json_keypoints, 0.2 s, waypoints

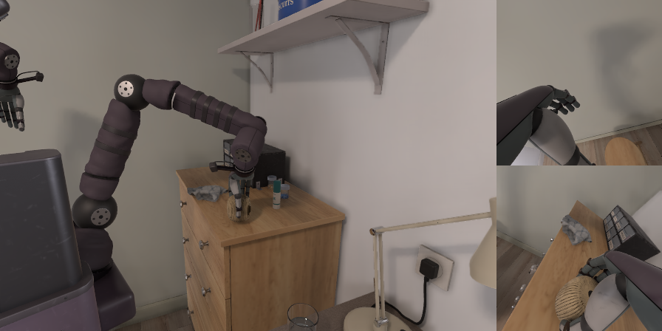R -133 -557 49, 0 0 -100, 88 -48 0, 64, tips 15 2 140, 21 80 141, 4 83 140, -13 79 136, -27 78 121. L 483 -75 292, 0 0 -100, -100 0 0, 114, tips 15 24 137, 21 -109 141, 4 -109 141, -13 -110 136, -28 -111 118. Camera -785 -61 410, 74 -62 -26, -64 -77 0
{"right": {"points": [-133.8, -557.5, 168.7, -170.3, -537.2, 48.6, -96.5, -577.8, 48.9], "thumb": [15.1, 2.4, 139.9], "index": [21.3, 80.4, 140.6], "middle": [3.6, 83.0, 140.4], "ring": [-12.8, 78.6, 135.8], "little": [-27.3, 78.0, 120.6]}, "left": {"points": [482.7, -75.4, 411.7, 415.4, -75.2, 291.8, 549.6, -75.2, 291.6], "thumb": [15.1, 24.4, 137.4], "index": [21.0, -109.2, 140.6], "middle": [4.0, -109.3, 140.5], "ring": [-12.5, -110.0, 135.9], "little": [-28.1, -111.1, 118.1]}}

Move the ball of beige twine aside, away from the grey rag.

{"right": {"points": [-136.9, -555.1, 155.6, -166.8, -537.8, 35.6, -106.5, -572.1, 35.7], "thumb": [14.4, 18.4, 138.9], "index": [20.2, 71.9, 139.5], "middle": [3.9, 76.2, 139.3], "ring": [-12.4, 75.6, 135.2], "little": [-27.3, 77.9, 120.6]}, "left": {"points": [482.8, -75.6, 411.6, 415.5, -75.5, 291.7, 549.7, -75.5, 291.5]}}
